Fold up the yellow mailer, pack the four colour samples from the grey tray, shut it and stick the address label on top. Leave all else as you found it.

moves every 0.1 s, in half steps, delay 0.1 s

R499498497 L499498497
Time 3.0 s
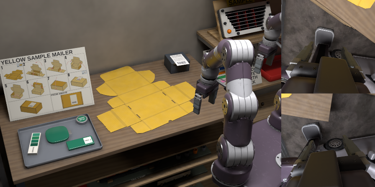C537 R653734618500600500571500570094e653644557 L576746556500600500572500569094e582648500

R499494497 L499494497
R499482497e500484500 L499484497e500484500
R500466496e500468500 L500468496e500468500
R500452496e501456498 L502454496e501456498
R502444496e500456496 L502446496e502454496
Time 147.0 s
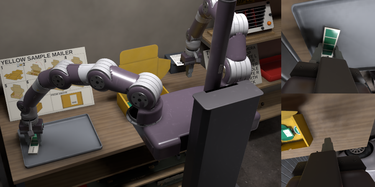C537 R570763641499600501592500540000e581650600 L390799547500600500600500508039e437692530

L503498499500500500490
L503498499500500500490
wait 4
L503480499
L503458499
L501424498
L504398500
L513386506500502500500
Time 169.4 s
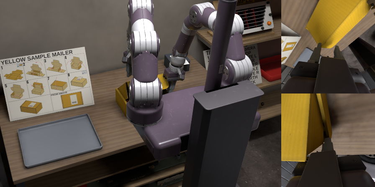C537 R545777623485599493590517540000e569659598 L502747610500600500576500435044e506640562

L555508528501556498522
L538526518501538498500
L520540509500522500505
L507542503
L502536501503502499500
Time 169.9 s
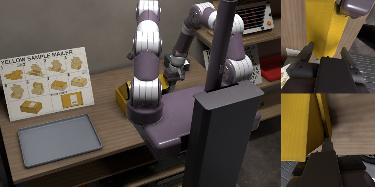C537 R545777623485599493590517540000e569659598 L514751616500600499542499409093e512646567

L499522497
hold
hold
hold
hold
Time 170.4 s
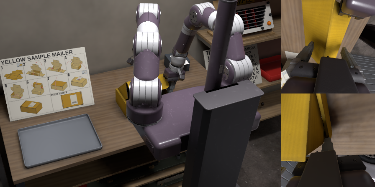C537 R545777623485599493590517540000e569659598 L514757617500600500541500409093e512649569

hold
hold
L498498499
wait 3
L502512496
L500526496
L501534494502500501500
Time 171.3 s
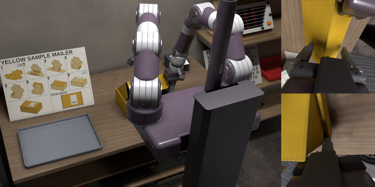C537 R545777623485599493590517540000e569659598 L514758617500600500541500409093e512649569

R502500501 L502530492504500502500
R514496504 L501524494506500505500
R528490511501498498500 L501520494510500507497
R549476523506490496500 L500516500515500507500
R564460534511480494500 L498510504516500508492
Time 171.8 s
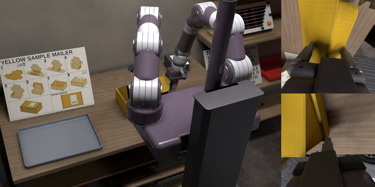C537 R549776625485599493589516542000e570659598 L514765616497600506541507409090e513653570

R574444541518468484500 L495506506518500508500
R576436546525458479500 L495506506518500508490
R566438548530456483500 L494504508520500509491
R555448547528458491500 L495506506518500508490
R540466543530460496500 L499510502515500507500
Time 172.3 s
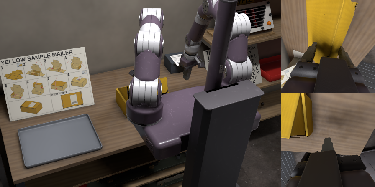C537 R568762637496599511572496569000e580647595 L513767618489597522540525412074e516653568

R525480542536460499500 L502518496509500504490
R513490539541462497500 L504524491
R508494539542466495510 L504528486498500499497
R503496532537470495508 L504524486495502497500
R502498525534476494500 L503518488493500497500
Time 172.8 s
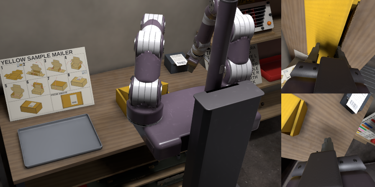C537 R573758648491591540546469583010e585645592 L514772617487595528540530413054e517658565

R499498522531478495503 L503516488493500497500
R499498522532478493500 L504512486491500496500
R500498524537478491500 L503508484485500493500
R499498526541478488504 L504506482482500492508
R497496530545476483500 L505506480480500491500
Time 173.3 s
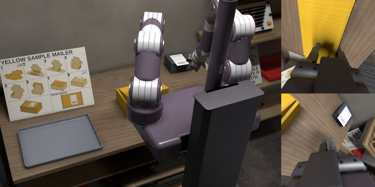C537 R573758654486576563526441577015e586650591 L515774615491598520541522411054e517658569

R495494531548476482504 L505508480479500493516
R493496530549476481500 L503512484480500491500
R494496528549480481511e506572477 L503514488480500491507e490516526
R495496526546484482500 L502516490484500492500
R494494517538488484500e497550507 L502514492489500495500
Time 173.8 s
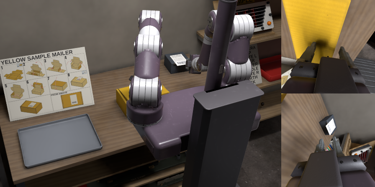C537 R572758663482548586500413549030e586663592 L516777612498600504541504409079e515659575

R497496507520494490500e494522522 L500514496
Re496508509 L499514497
R499498497 L499512497
R499496497502500501500 L499508497500500500503
L500508496498500499500
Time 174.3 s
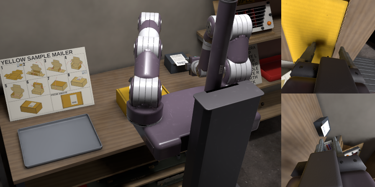C537 R572757665481538591492408537030e586669593 L516780612499600501541501409080e514662577

hold
hold
hold
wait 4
R498498499
R496498500
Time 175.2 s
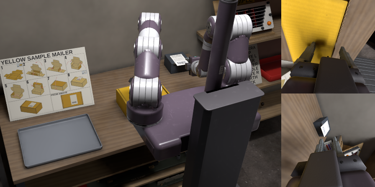C537 R572757665481538591493407537030e586670593 L516780612499600502541502409082e514662577

L499506497
hold
hold
R500504509500498500500 L499492497
R499510522502494501500 L496474498
R498520543502492501500 L487448509
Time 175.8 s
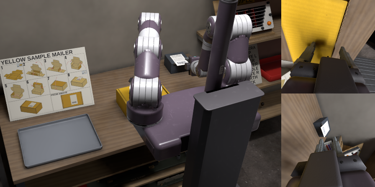C537 R571758666481538591492407537030e586670593 L516780612499600501541501409082e514662577

R497528558502488501500 L474432519498500499493
R498534567504486502500 L455430535
R499532565504486502500 L439434547500500500471
R497524549502490501500 L434438553
R497514530501494498500 L436442548500500500471
